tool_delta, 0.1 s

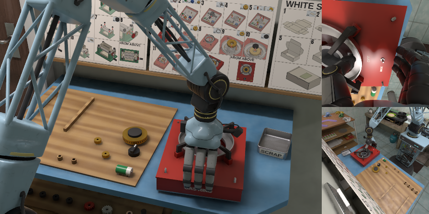R 117 788 889, -1 100 -3, -20 -3 -98, 105, tips 0 -65 176, 30 63 178, 0 63 178, -30 63 178. Camera 857, 0 55 84, 100 0 0

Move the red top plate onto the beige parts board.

R500500493501500500485t500551491i500470498m500473499r500470498
